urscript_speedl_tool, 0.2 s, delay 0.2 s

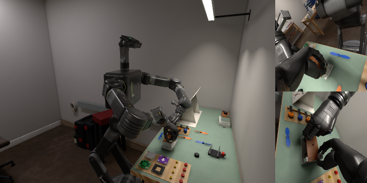R 206 535 840, 0 100 -1, 93 1 38, 24, tips 13 27 124, 23 65 125, 5 66 126, -10 42 56, -22 42 51. L 232 534 946, 0 100 0, 89 0 46, 25, tips 16 -26 124, 24 -66 125, 6 -67 126, -10 -43 56, -22 -41 51. Base. Camera 1463, 0 25 97, 100 0 0

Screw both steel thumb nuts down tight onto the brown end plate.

speedl(in_tool([-0.001, 0.003, 0.000, 0.01, -0.02, -0.99]), a=5) # right
rq_move(187) # right
set_thumb([0.006, -0.001, 0.000]) # right
set_index([0.000, 0.000, 0.000]) # right
set_middle([0.000, 0.000, 0.000]) # right
set_ring([0.000, 0.000, 0.000]) # right
set_little([0.000, 0.000, 0.000]) # right
speedl(in_tool([-0.003, 0.004, 0.003, 0.00, 0.00, -1.02]), a=5) # left
rq_move(188) # left
set_thumb([-0.006, 0.002, -0.002]) # left
set_index([0.000, 0.000, 0.000]) # left
set_middle([0.000, 0.000, 0.000]) # left
set_ring([-0.002, -0.001, 0.006]) # left
set_little([0.000, 0.001, 0.008]) # left
set_base([0.000, 0.000, 0.00])
